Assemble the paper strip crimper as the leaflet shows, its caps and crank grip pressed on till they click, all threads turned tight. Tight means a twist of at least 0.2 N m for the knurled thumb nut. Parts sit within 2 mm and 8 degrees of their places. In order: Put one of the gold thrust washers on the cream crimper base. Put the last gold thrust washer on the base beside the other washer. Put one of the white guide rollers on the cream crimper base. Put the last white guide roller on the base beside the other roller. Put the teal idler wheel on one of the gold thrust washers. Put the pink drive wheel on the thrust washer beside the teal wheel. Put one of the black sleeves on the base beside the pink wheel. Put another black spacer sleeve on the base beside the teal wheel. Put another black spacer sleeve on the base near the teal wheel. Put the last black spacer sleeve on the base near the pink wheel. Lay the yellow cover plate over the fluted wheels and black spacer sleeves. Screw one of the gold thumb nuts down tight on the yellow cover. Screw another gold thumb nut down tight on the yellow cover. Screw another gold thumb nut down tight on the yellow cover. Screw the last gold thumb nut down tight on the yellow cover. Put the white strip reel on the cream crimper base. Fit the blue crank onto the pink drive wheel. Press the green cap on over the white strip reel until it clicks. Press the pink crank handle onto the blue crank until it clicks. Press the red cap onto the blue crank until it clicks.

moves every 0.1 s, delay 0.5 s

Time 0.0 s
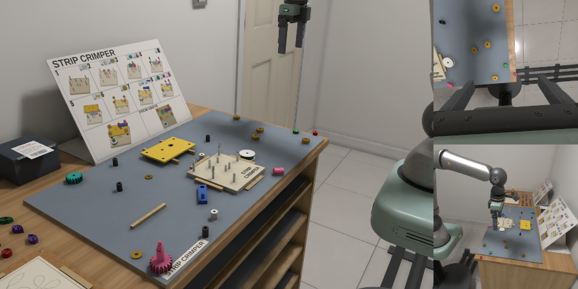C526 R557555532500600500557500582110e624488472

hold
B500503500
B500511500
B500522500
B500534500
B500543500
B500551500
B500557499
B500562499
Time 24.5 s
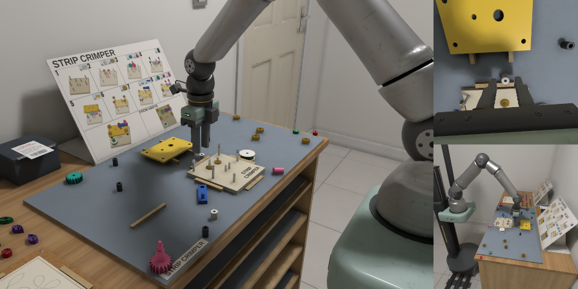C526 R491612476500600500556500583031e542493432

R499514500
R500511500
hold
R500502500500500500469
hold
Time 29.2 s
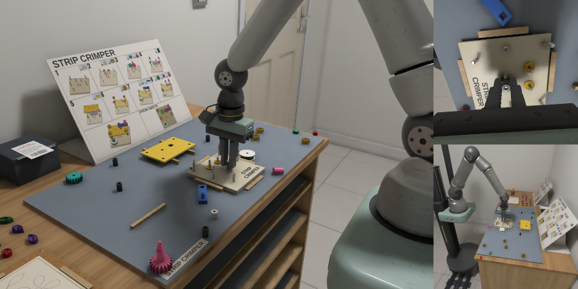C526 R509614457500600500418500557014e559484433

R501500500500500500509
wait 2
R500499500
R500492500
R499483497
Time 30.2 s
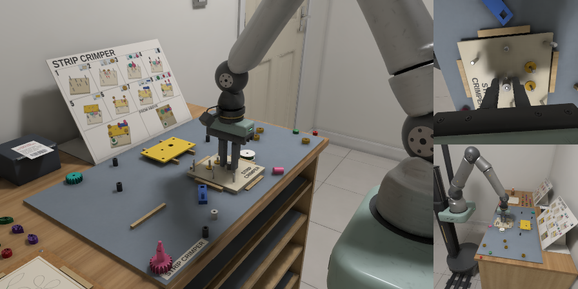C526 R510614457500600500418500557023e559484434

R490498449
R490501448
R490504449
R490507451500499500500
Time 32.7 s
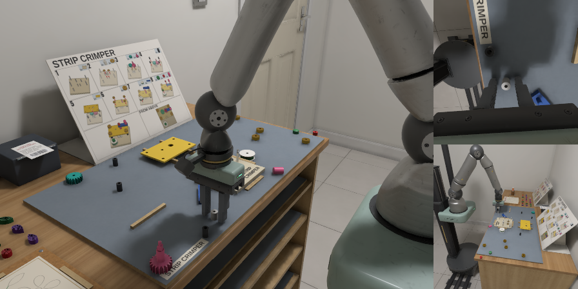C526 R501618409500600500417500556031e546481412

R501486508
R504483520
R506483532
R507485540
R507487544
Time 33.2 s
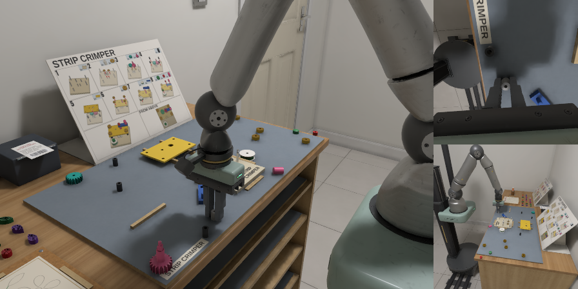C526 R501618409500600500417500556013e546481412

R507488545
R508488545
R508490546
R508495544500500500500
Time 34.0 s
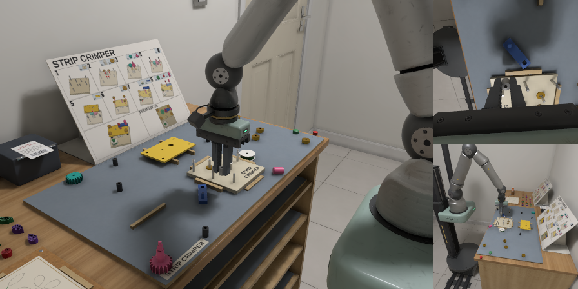C526 R505606437500600500417500556013e561477422

R500504500
hold
R500500500
hold
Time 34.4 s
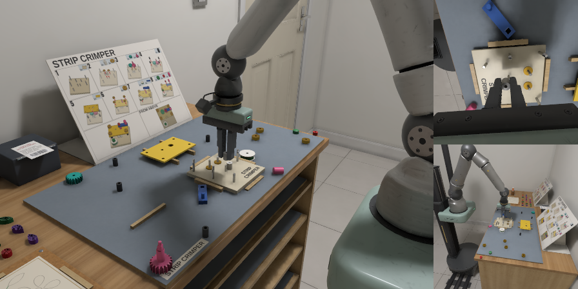C526 R508606453500600500417500556013e563480429

hold
R500501500
R499503500
R499503500
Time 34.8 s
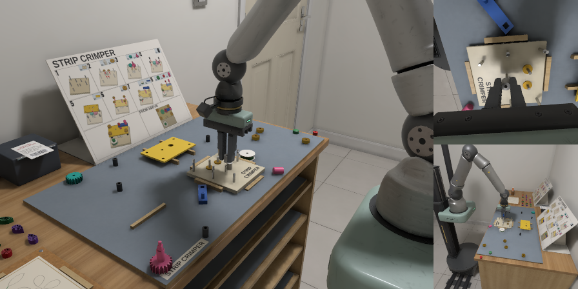C526 R508608455500600500417500556013e562481430

R499503500
R500504500
R500505500
R500505500
R500505500
R500506500
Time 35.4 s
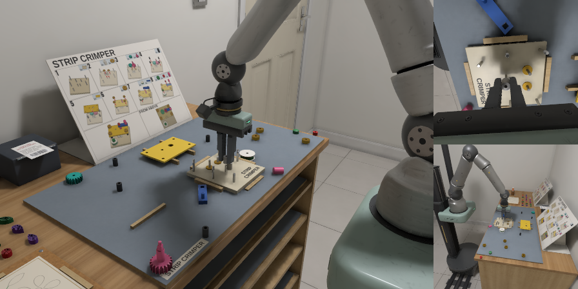C526 R508609455500600500417500556013e561481431

R500505500
R500505500
R500505500
R500505500
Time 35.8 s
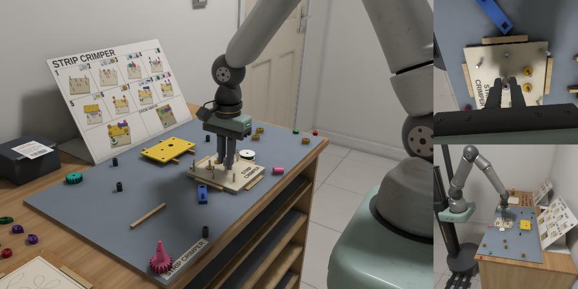C526 R508611455500600500417500556013e560482432

R500504500
R500503500
hold
hold
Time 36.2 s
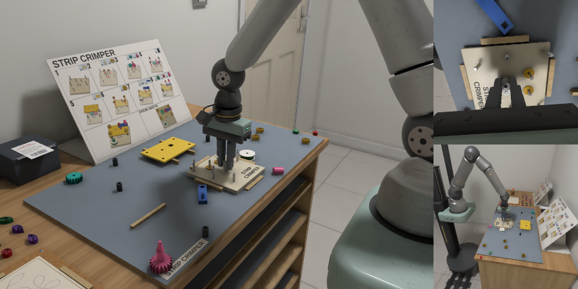C526 R508613455500600500417500556013e559483433

hold
R500500500500500500510
R500500500500500500509
hold
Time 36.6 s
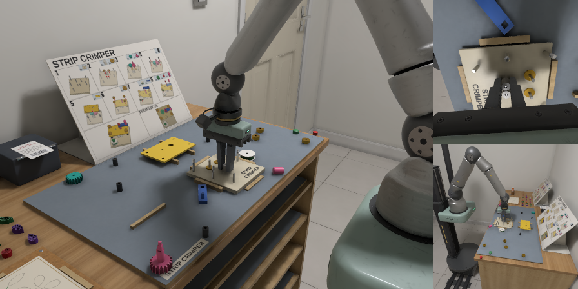C526 R508615455500600500417500556013e558484434

hold
R500496500
R500488500
R500480500
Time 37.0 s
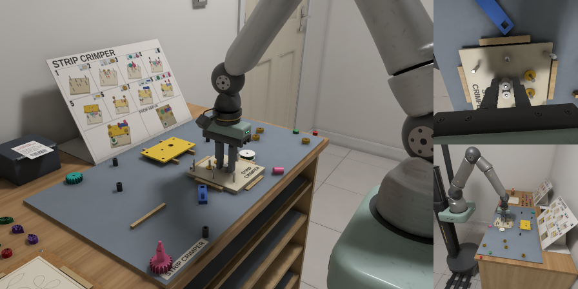C526 R508615455500600500417500556023e558484434

R498474500500499500500
R488476499500496499500
R474485498501492499500
R460495496502489499500
R452500496502487499500
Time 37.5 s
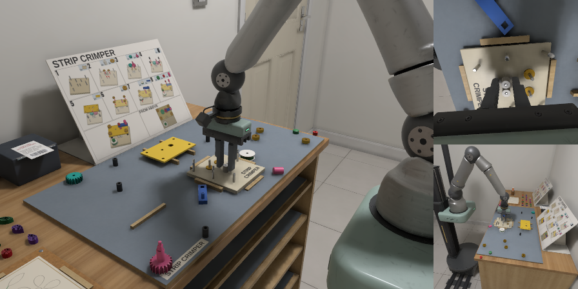C526 R508613455500600500417500556022e559483432

R447503496502487499532
R446505495502487499500
R447505495502486500500
R447504496502486500500
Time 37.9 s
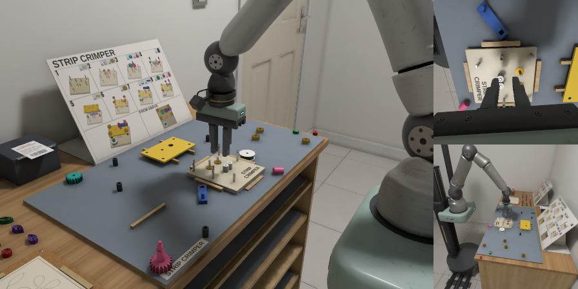C526 R502604454500600501414500550022e561481429

R447504495503486500500
R447504495503486500500
R447504495502486500500
R447505496502486501500
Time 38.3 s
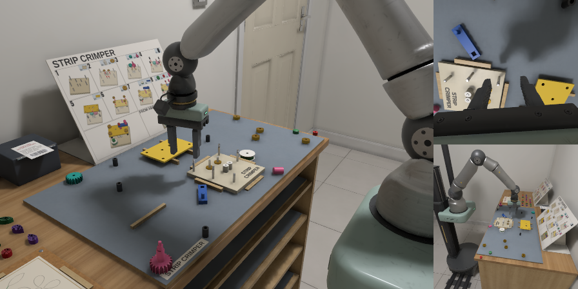C526 R480604452502600504405501532054e547490432

R446505496503486501500
R446504496503487501500
R448505495503487501500
R452507496502487501500
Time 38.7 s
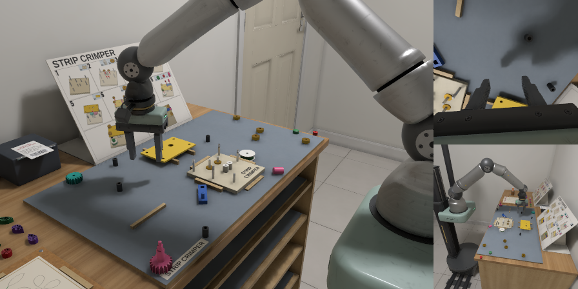C526 R459606450502600507401501514054e532502433

R462508497502490501500
R477510498502494501500
R489507499501496501500
R496504501
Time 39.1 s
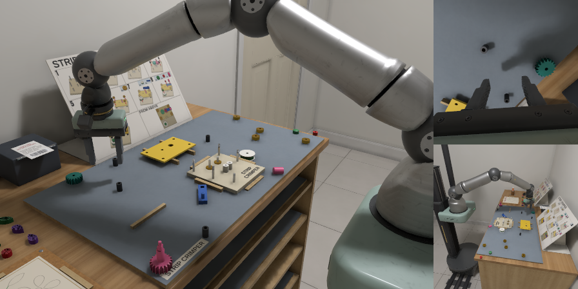C526 R432608448499599511400501490054e517520429

R499501501
hold
hold
R499504500500496500500
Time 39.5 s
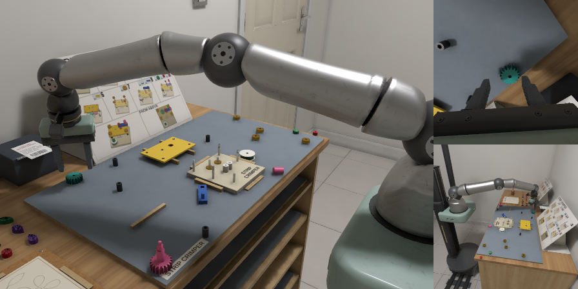C526 R416611446497599513403501475054e506540421

R499507500500492500500
R499510500500492500500
R499510500500494500500
R499510499500496500500
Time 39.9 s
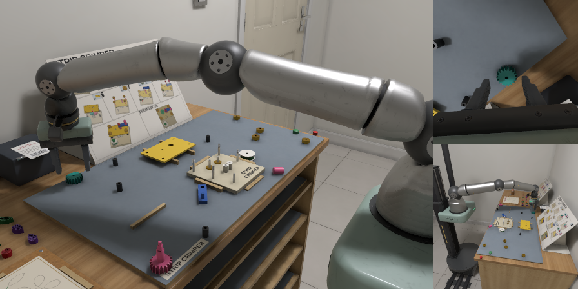C526 R415612446496599513404500474054e505542421

R500508499
hold
hold
R500500500500500500460
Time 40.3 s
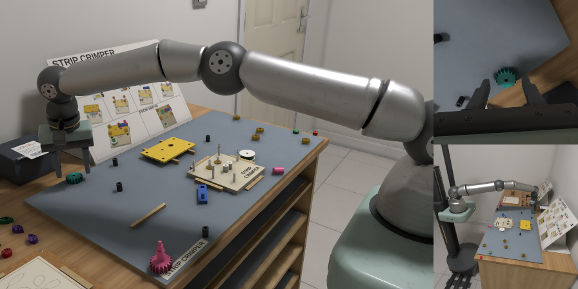C526 R415615446495599513406500465054e506543421

R500500500500500500460
R500500500500500500460
R500500500500500500490
R500499500500501500490
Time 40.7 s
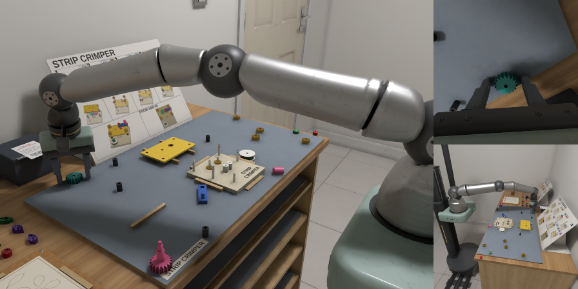C526 R415618446495599513408500462054e505544422

R504493501500502500490
R509486502500504500500
R523484504500507500500
R537486505500510500500
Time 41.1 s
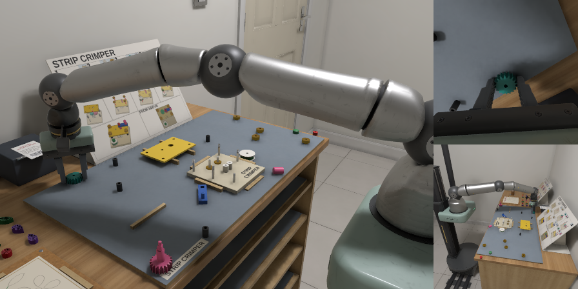C526 R415618446495599513408500462038e505544422

R546487507500513500500
R548490507499513500500
R550492507499513499500
R550492507500514499500
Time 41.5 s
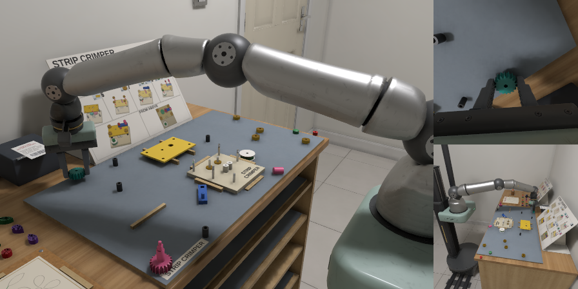C526 R417615446495599513406500465038e507540423

R549492507500514499500
R549492507500513499500
R549492507499513499500
R549491507499513500500
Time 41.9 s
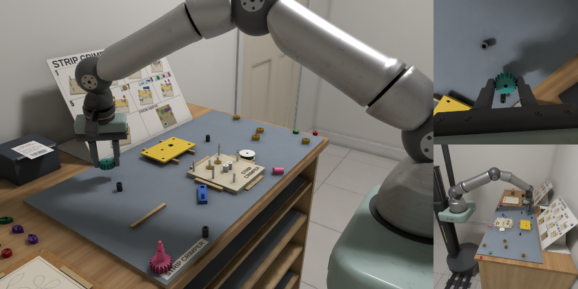C526 R438610450497599514401499484038e520516430

R549491508500513500500
R549492507500513499500
R548495507500513499500
R547498507500513499500
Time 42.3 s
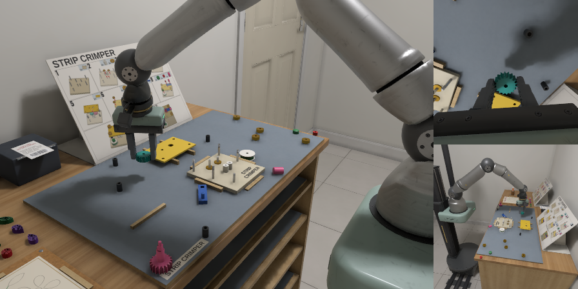C526 R460606453500599514400500505038e533500431

R540505506500511500500
R529512504500509500500
R516512503500506499500
R505508501500503499500
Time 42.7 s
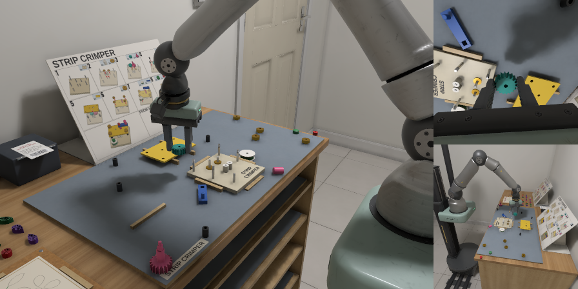C526 R481603456503599514403500525038e545489429

R500504500
hold
hold
hold
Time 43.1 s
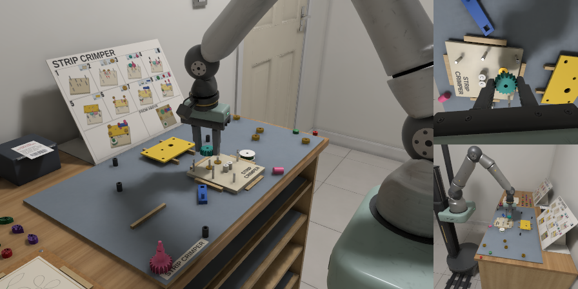C526 R497606459506599513409500541038e553483427

R500501500
R500503500
R500504500
R500503500
R500504500
R500505500
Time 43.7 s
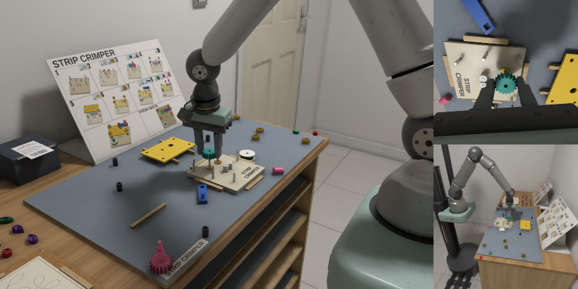C526 R497607459506599513409500542038e552484428

R500505500
R500505500
R500506500
R500506500
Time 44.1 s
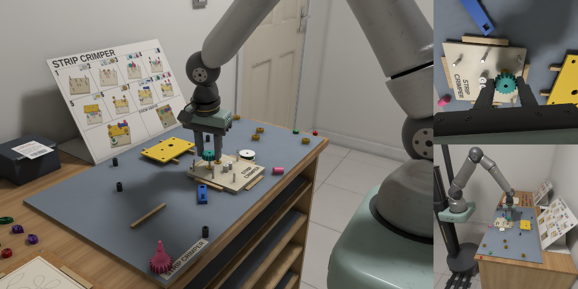C526 R497609459506599513409500542038e551485428

R500505500
R500505500
R500505500
R500505500
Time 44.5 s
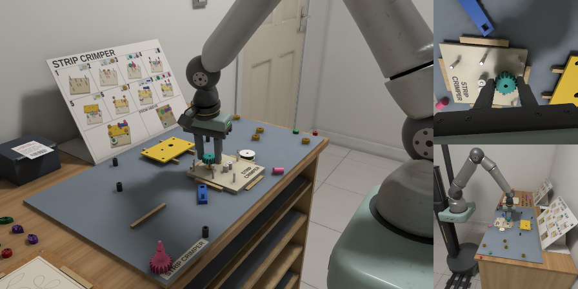C526 R498611459506599513409500542038e550486429

hold
R500501500
hold
hold
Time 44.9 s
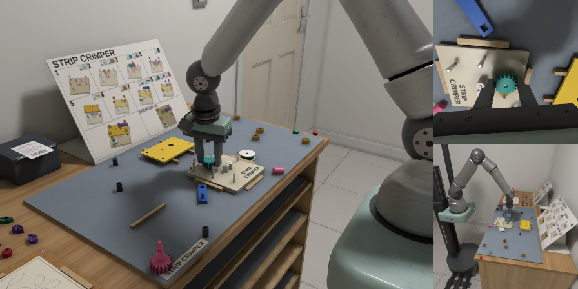C526 R498613459506599513409500542038e549487429

R500500500499500500510
R500500500499500500509
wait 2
R500496500
R500488500
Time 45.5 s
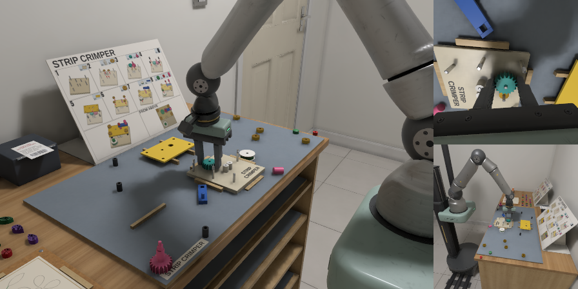C526 R498615459506599513409500542038e548487430

R499479496500500501500
R497471490
R495473477499499500500
R491481461498499500500
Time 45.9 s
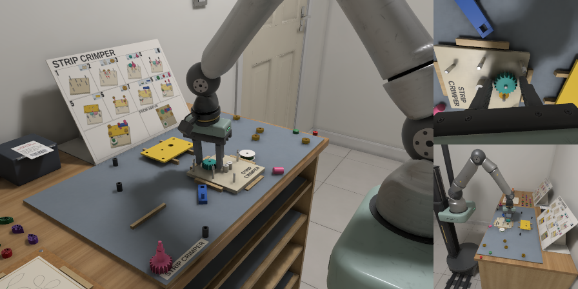C526 R498615459506599512409501542047e549488430

R488490451498499501487
R487496448497498501500
R487499448497498501500
R487500448498499501500
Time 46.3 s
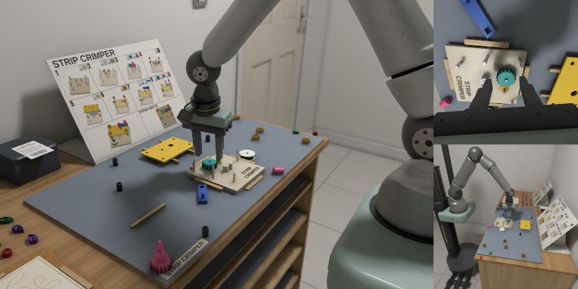C526 R497606457505599512409500542047e553483427

R488500447498499501500
R487500447497498501500
R487499448497498501500
R487500448
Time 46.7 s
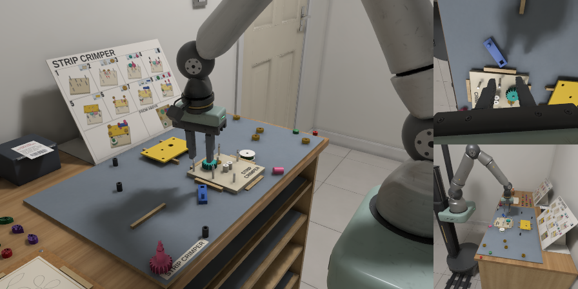C526 R492600437504599509408500540034e554479418

R487500447498499501500
R487500448497499501500
R488500450497498501500
R489502453498498501500
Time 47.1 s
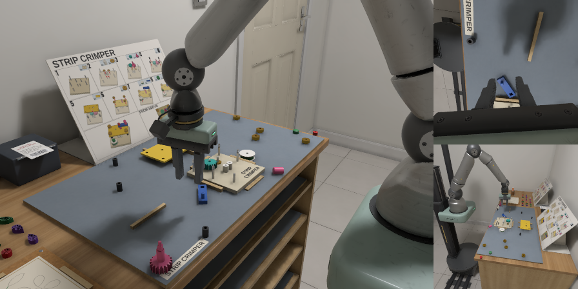C526 R488600417502600507408500538034e550478411

R492505463498499501500
R494508477
R497507490499500500500
hold
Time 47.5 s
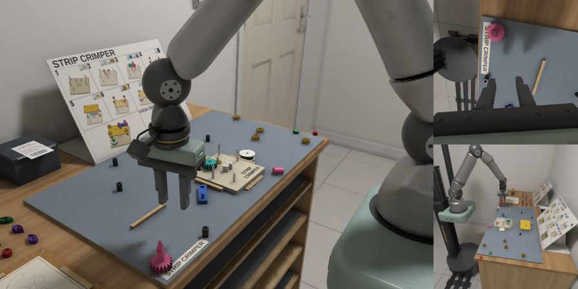C526 R482600391501600503407500536034e545480404

R500500500
hold
hold
R500507500
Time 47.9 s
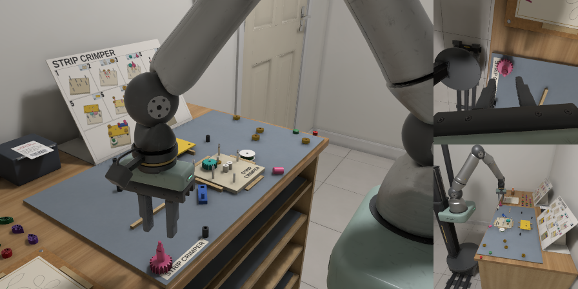C526 R478602375500600501406500535034e540482399

R501515500
R501521500
R500523500
R500519500
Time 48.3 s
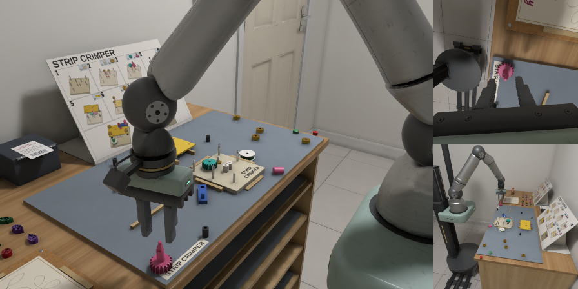C526 R478603374500600500406500534034e539483399

R500512500
R500505500
R500502500500499500466
hold
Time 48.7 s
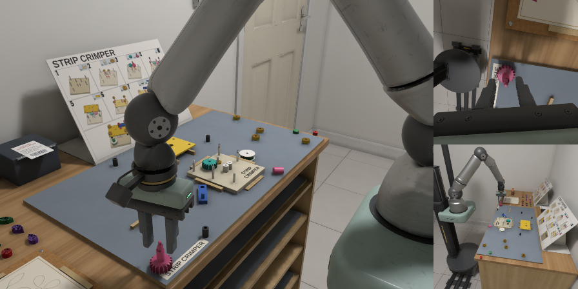C526 R478610374500600500406500534034e536485399

hold
hold
R500498500500501500500
R501491502500505500500
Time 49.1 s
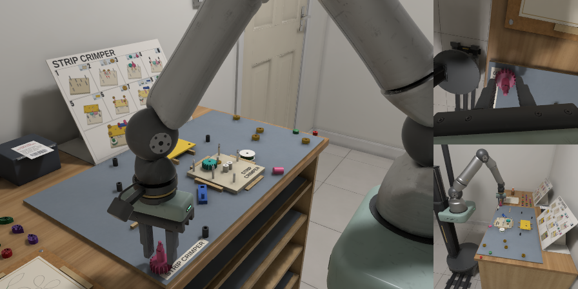C526 R478615374500600500406500534034e532488398

R502484507500509500500
R506480521500516500500
R509480535500523500500
R512485544500527500500
R513491547500528500500
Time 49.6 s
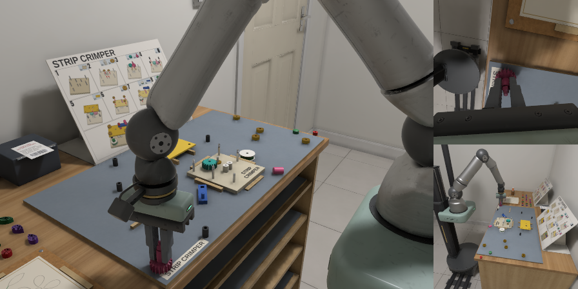C526 R478614374500600500406500534013e532488398

R514494548500529500500
R514495549500529500500
R514495549500528500500
R513495550500528500500
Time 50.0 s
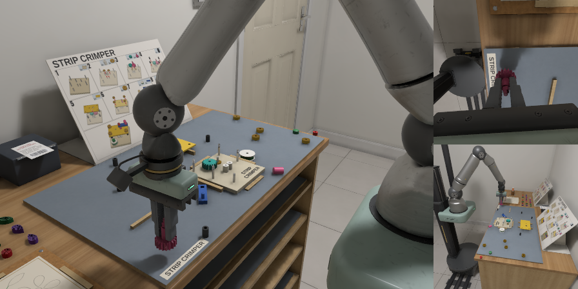C526 R480606383500600500417500556013e540482400

R513495549500528499500
R513495549500528499500
R514495549501529500500
R514495549501529500500
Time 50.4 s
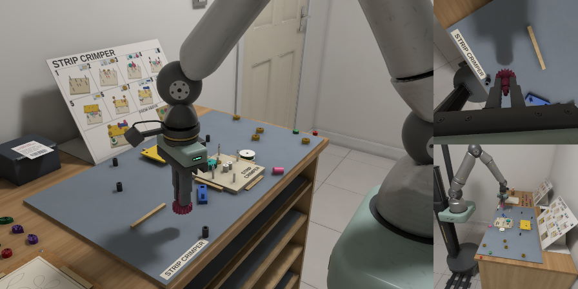C526 R486603404500600500449500586013e548478405

R513496549500528500500
R513496549500528500500
R514498549500528500500
R513501548500528500500
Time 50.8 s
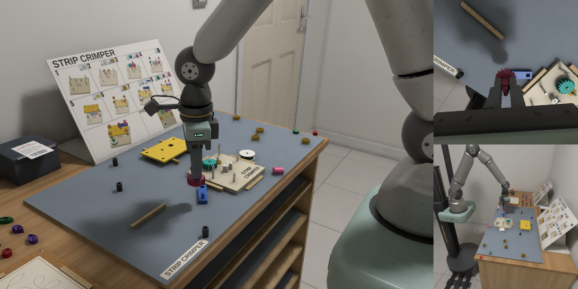C526 R492601426500600499489501599013e552477410

R511508540500524500500
R508514529501519500500
R504513516501513500500
R502509506500507500500
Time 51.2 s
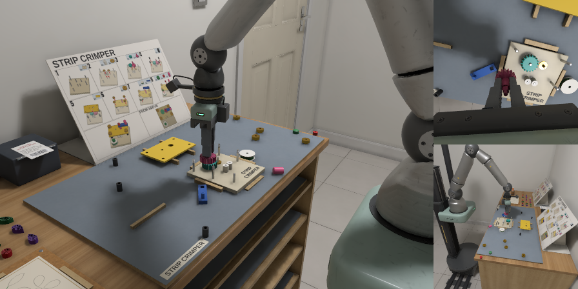C526 R497599445500600500528500596013e554478415

hold
R500502500
hold
hold
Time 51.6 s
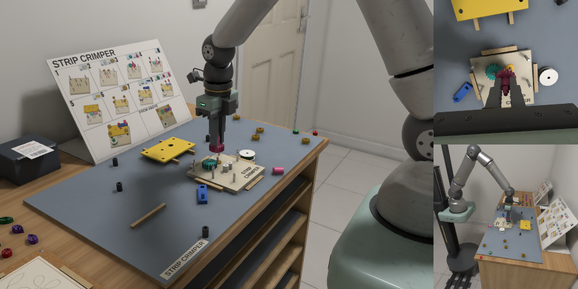C526 R502602465500600500565500576013e552481422

hold
R500501499
R500502499
R500503499500501500500
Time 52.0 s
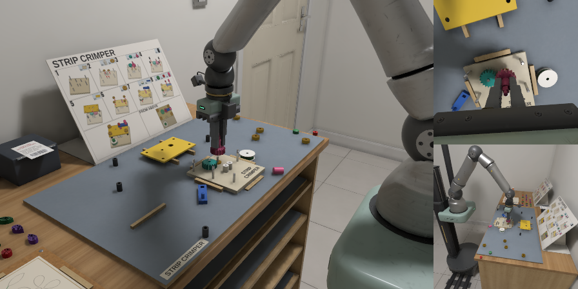C526 R503604467500600500570500572013e551483423

R501503500
R501504500
R500505500
R499505500
R500505500
